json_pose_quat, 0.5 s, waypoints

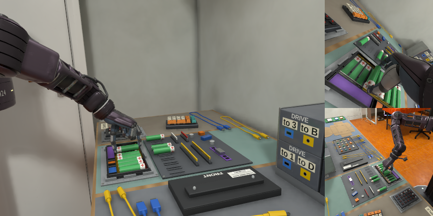R 487 -126 36, 2 0 -100, 99 11 2, 41, tips 13 3 105, 12 75 105, 5 38 53, -9 35 47, -18 35 43. Base. Camera 512 -794 290, 12 97 -22, 99 -14 -5
{"arm": {"position": [0.487, -0.126, 0.036], "rotation": [0.007, 0.667, 0.745, 0.009], "gripper": 0.041, "thumb": [0.013, 0.003, 0.105], "index": [0.012, 0.075, 0.105], "middle": [0.005, 0.038, 0.053], "ring": [-0.009, 0.035, 0.047], "little": [-0.018, 0.035, 0.043]}, "base": [0.000, 0.000, 0.000]}

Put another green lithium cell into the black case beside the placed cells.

{"arm": {"position": [0.485, -0.126, 0.024], "rotation": [0.020, 0.666, 0.745, 0.022], "gripper": 0.026, "thumb": [0.013, 0.016, 0.105], "index": [0.013, 0.061, 0.106], "ring": [-0.009, 0.036, 0.047], "little": [-0.017, 0.034, 0.043]}}
